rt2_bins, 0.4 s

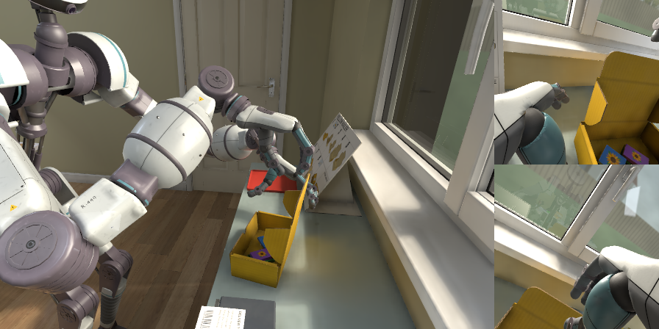R 788 -34 1073, 34 -3 -94, 94 -7 34, 31, tips 21 32 153, 30 84 155, 6 84 154. L 751 108 891, -3 -71 -70, -100 4 0, 119, tips 21 38 136, 30 -154 136, 6 -154 138. Base. Camera 858 -682 1346, -24 89 -39, 96 27 1

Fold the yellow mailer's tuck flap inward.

0 128 128 128 128 128 128 188 128 128 128 128 128 128 128 128 128 125 96 94 128 128 128 0 128 122 133 128 134 134 128 135 134 128 128 128
